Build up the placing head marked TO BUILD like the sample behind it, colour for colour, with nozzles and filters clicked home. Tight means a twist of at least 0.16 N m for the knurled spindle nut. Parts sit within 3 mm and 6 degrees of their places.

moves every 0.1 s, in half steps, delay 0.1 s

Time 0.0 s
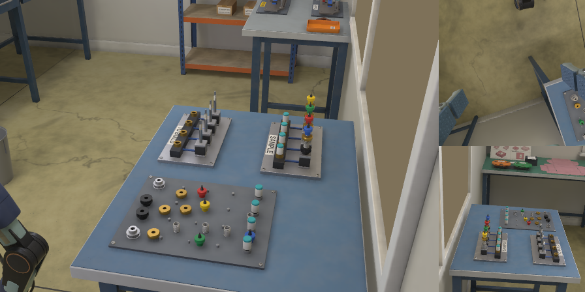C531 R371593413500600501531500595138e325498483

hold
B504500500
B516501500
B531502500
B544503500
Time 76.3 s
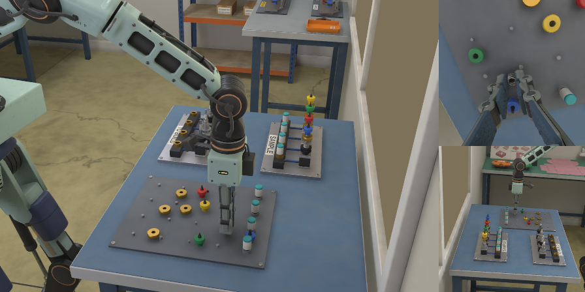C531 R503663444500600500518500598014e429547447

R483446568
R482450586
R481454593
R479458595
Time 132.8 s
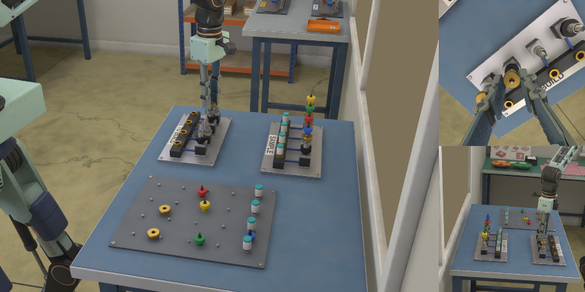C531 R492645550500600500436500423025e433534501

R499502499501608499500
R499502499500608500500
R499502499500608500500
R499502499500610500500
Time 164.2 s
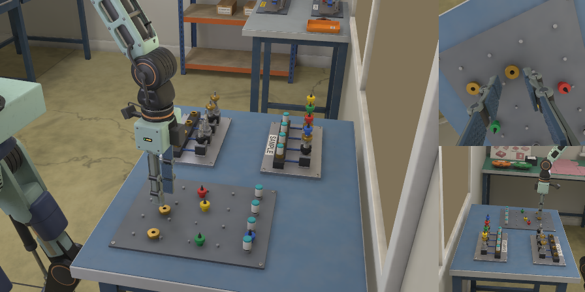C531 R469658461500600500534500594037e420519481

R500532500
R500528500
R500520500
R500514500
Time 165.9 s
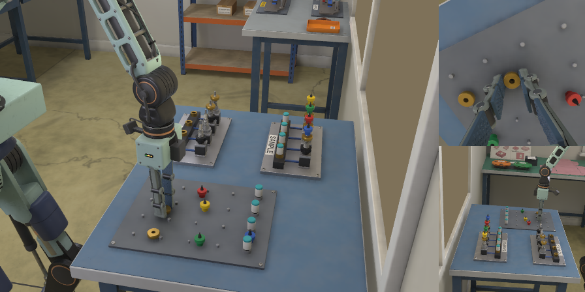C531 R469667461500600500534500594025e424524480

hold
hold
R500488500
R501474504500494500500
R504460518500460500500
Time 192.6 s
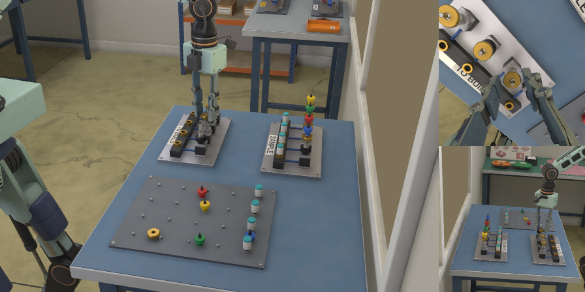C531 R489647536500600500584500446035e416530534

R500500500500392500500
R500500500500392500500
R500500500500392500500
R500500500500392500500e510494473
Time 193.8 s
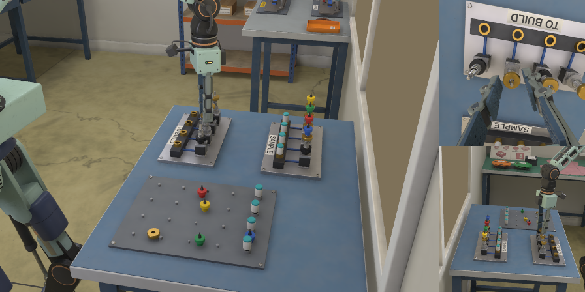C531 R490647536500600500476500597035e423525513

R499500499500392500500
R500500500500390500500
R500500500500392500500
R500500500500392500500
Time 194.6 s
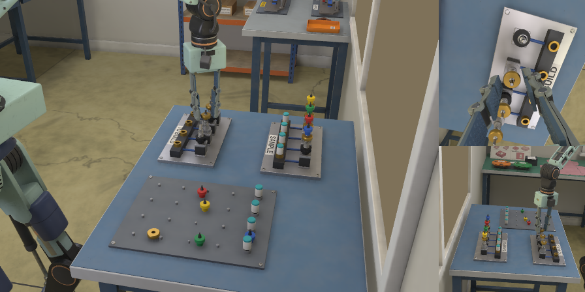C531 R490647536500600500409500458035e428527498

R500502500500392500500
R500502500500392500500
R500500500500392500500
R500500500500392500500
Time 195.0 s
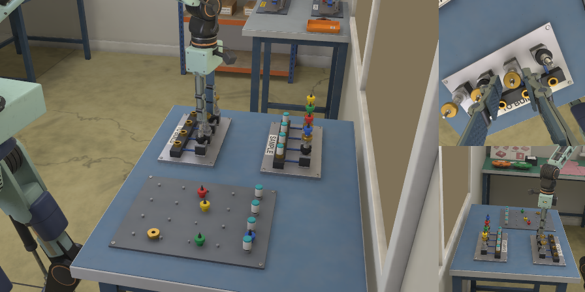C531 R490647536500600500470500405035e430530492

R500500500500398500500
R500500500500436500500
hold
R500500500500498500500
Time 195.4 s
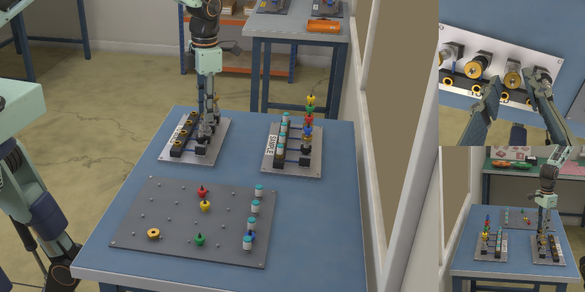C531 R490647536500600500537500407035e433533486

hold
R500500500500500500481
hold
hold
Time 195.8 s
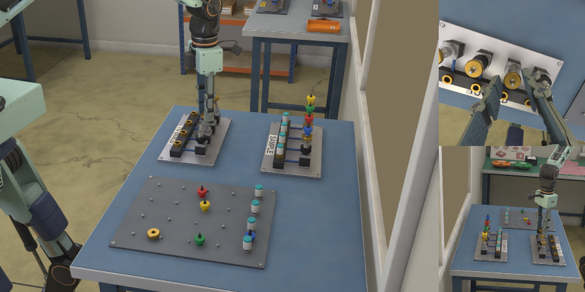C531 R490647536500600500538500408030e433533486

R499500501
hold
hold
R499500501500508500500
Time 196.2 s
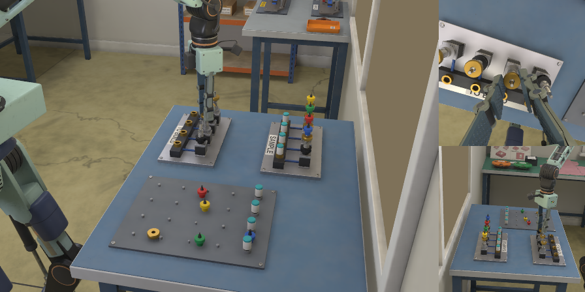C531 R490647536500600500538500408025e433533486

R499500501500546500500
R499500501500588500500
R499500501500606500500
R499500501501608501500
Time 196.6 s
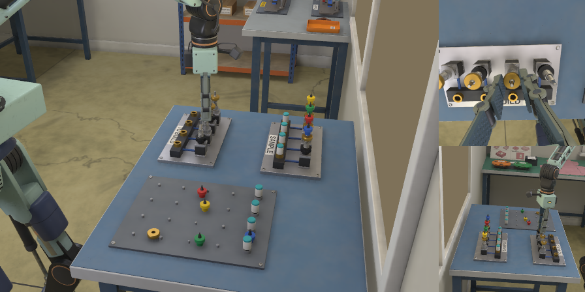C531 R490647536500600500495500400025e432531488

R499500501501610501500
R499500501500610500500
R499500501500610500500
R499500501500608500500
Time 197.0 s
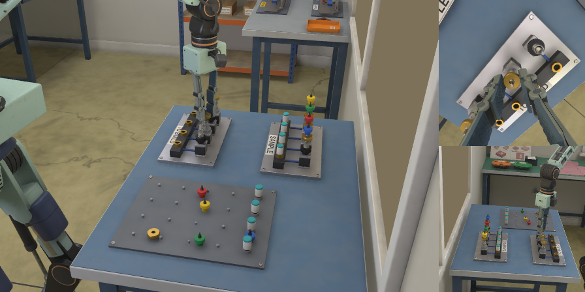C531 R490647536500600500422500437025e429528495

R500500503500608500500
R500500503501608499500
R500500503501608499500
R500500503501610501500
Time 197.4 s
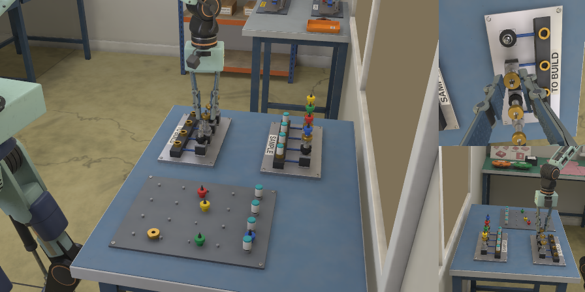C531 R490647536500600500401500515025e426526502

R500500503501608499500
R500500503501608499500e485494538
R501500501500610500500
R501500501500608500500
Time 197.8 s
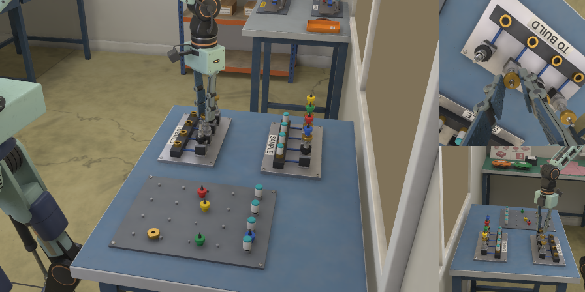C531 R489647536500600500444500583025e424525510

R501500501501608499500
R501500501501610499500
R501500501501608499500
R501500501501608499500
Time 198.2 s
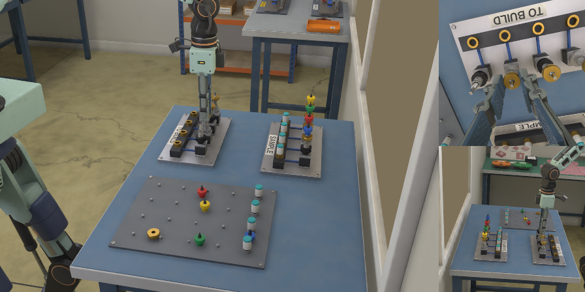C531 R489647536500600499523501597025e421525517

R500500500501608499500
R500500500501610499500
R500500500501610499500
R500500500501608499500
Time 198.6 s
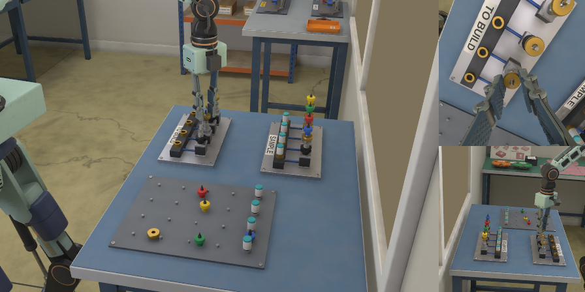C531 R489647536499600500587501549025e419527524

R500500500501608499500
R500500500501610499500
R499500499500610500500
R499502499500612500500
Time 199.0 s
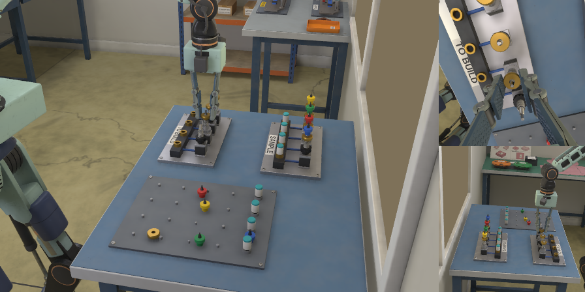C531 R490647536500600501596500470026e417528530

R499502499500614500500e485518541
R499502499500610500500
R500502500500612500500
R500502500500604500500
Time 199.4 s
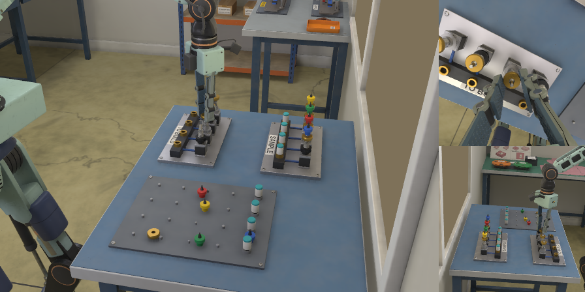C531 R490647536500600501542501409026e414532538

R500500500500566500500
hold
hold
hold
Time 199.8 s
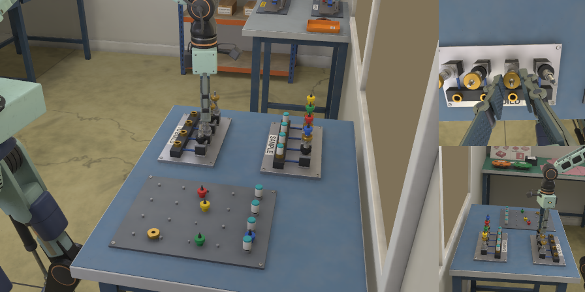C531 R490647536500600501505501400025e413534542

R500500500499502501511
hold
hold
hold
hold
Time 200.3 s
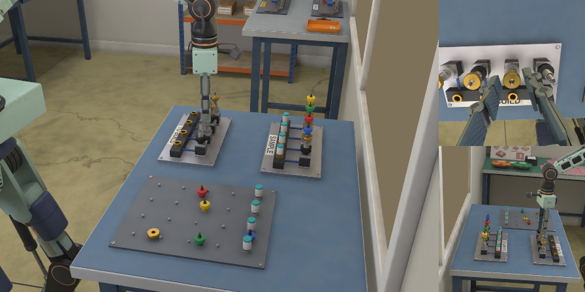C531 R489647536500600500504500400036e413535542

hold
R500480500
R500458497500494500500
R496440484500464500500
R491438463500432500500
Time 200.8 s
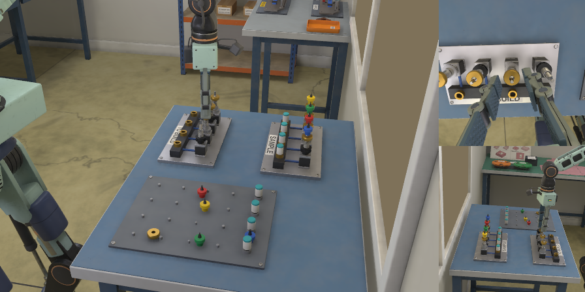C531 R489643536500600500505500400037e412532541

R484458431500420500500
R478488408500418500500
R474506398500416500500
R474512398499416501500
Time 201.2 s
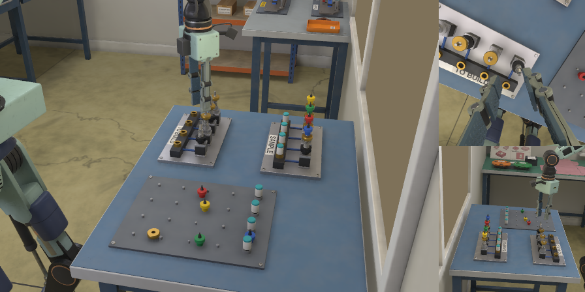C531 R486634522500600500558500418036e409522530

R475514397499416501500
R475516397499416501500
R475518397499416501500
R475520400500418500500
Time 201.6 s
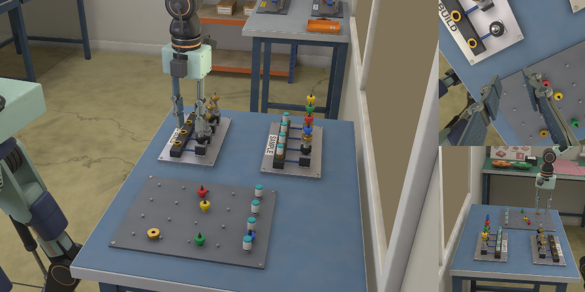C531 R480637499500600500595500469037e411516515

R475522400500418500500
R475524400497416500500
R474526401497416500500
R474526401499416501500e512504436
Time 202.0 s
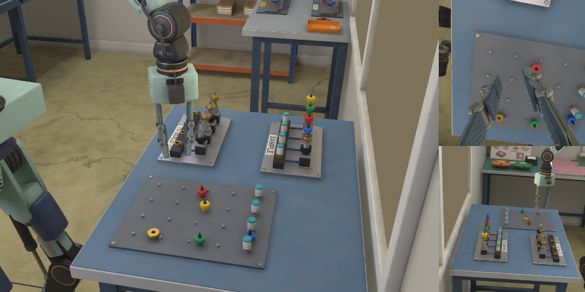C531 R474642477500600500595500531037e413514500

R474528398499416501500e512508433
R477532401500416500500e511512429
R477534407500416500500e511514426
R480536415500416500500e508516426
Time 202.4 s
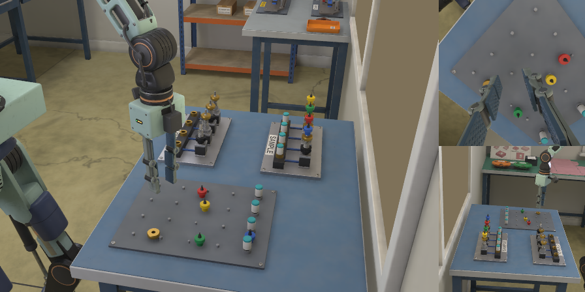C531 R469649456500600500558500582037e415515484

R485534438497418500500e505516438
R491528463497422500500e503514452
R496516484500452500500e500508475
R499506496500484500500e499502493
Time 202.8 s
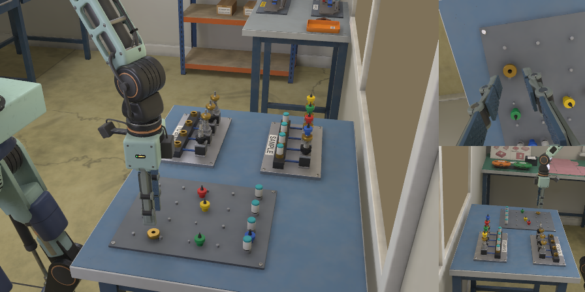C531 R465656442500600500500500600037e416518470

hold
hold
R501506501
R500516503
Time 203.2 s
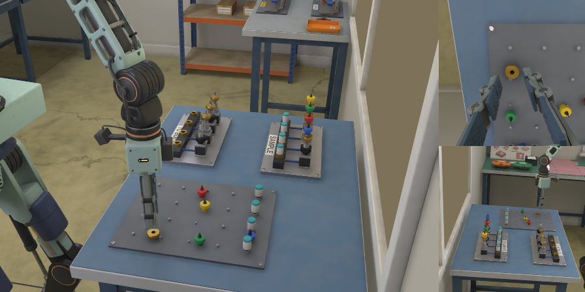C531 R465657441500600500493500600037e416519469

R500526503
R500532500
R500532500
R500528500
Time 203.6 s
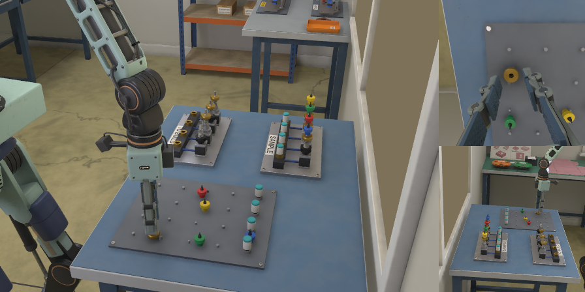C531 R465662442500600500493500600037e419522468

R500520500
R500514500
hold
hold
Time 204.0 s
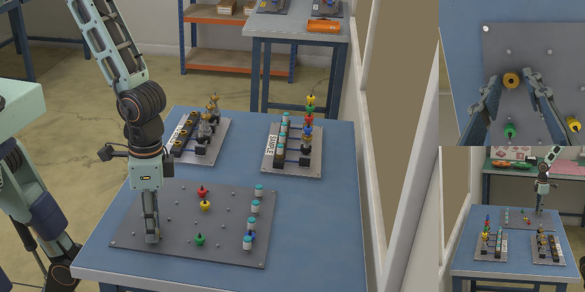C531 R465666442500600500493500600036e422525467

hold
hold
R500500500500500500483
hold
hold
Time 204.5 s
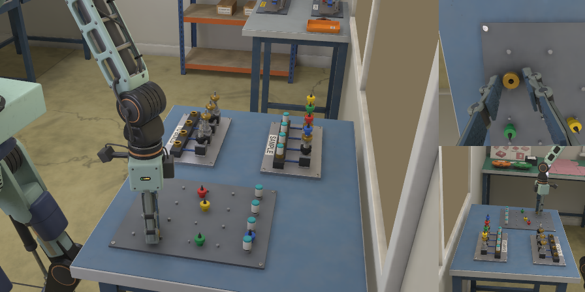C531 R465667442500600500493500600036e422525467

hold
hold
hold
R500500500500500500492
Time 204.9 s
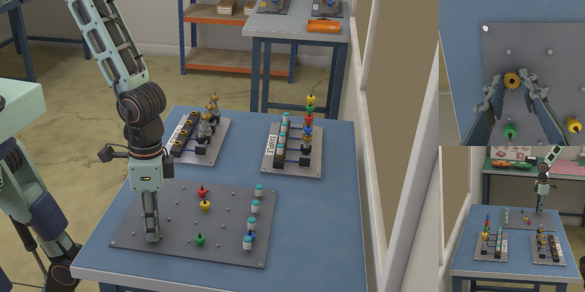C531 R465667442500600500493500600025e422525467

hold
hold
hold
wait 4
R501482501500462500500
